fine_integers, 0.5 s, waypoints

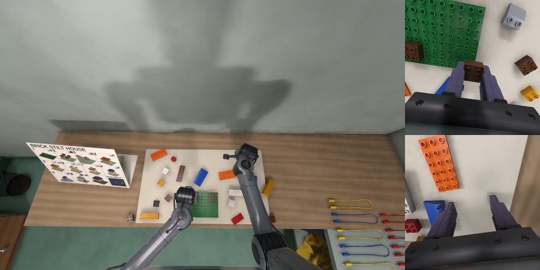R 408 -203 871, 0 0 -100, 99 17 0, 61. L 228 67 871, 0 0 -100, 4 100 0, 31. Base. Head 0 68. Camera 217 0 1765, 37 0 -93, 0 -100 0
40825,-20261,87124,-20238,-23982,37,6100,22828,6690,87120,668,31362,8,3053,0,0,0,-12,11870

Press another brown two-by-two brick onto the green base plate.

40814,-20255,87122,-20233,-23976,32,6100,22309,914,85162,443,31411,23,12,-5,10,-1,2,11869
